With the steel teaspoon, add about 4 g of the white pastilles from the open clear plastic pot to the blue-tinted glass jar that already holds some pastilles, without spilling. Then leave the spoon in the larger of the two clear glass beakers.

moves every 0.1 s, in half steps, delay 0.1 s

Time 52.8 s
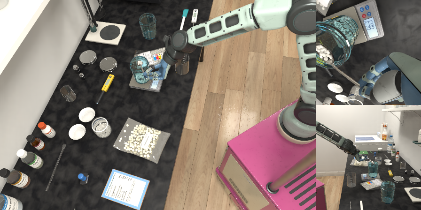C560 R468722415405513470518597483000t513534604i520543605m506544604r491536547l482535542e598643408

R498480510466500489500
R497482512466498489500
R496482514465500490500
R496482514465500490500
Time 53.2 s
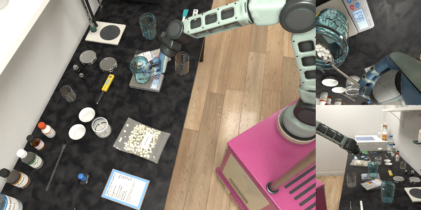C560 R467718418407513467527587460000t513534604i520543605m506544604r491536547l482535542e595646413

R494480517466500489500
R493480519467500489500
R493480521467500491500
R492480523465500490500
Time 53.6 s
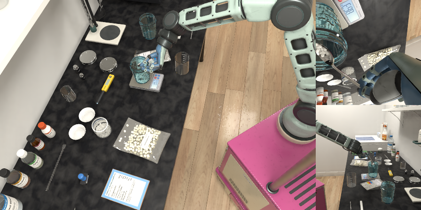C560 R465714422408512464534571439000t513534604i520543605m506544604r491536547l482535542e591650420

R493482521467498489500
R493488519473500492500
R496490514478500494500
R498492508486500496500e490510507
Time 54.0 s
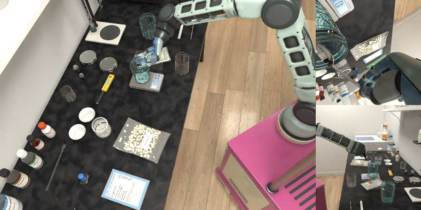C560 R464711426409511461539553424000t513534604i520543605m506544604r491536547l482535542e587655426

R501492503
R503488495505500503500
R505482489513500506500
R507476481521500507500
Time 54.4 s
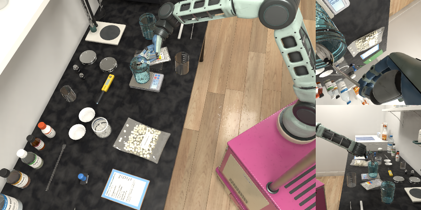C560 R464709427409510461539552424000t513535604i520543605m506544604r491536547l482535542e588654424

R506470477527500508500
R503472469529500509500
R495478458526500510500
R482488443521498507500
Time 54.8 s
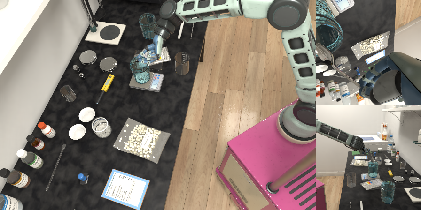C560 R464704421408512463535568436000t513535604i520543605m506544604r491536547l482535542e592648416

R469498429515498505500
R459504417512498503500
R452508412510496502500
R449510410507496503500
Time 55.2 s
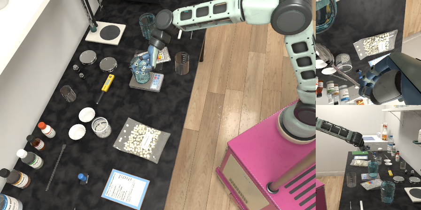C560 R457705405408512462533576444000t513535604i520543605m506544604r491536547l482535542e588649410

R449510409507498503500
R450512407507498503500t504523488
R451510409507496503500
R450512411505496503500
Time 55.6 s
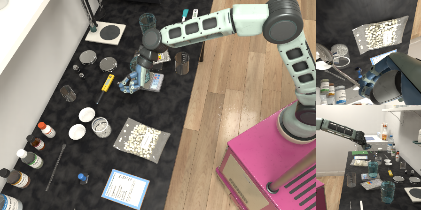C560 R445708385409512461533580449000t513535604i520543605m506544604r491536547l482535542e579653404

R451510409505498503500
R451510409507498503500
R452510412507496503500
R455514425502498501500
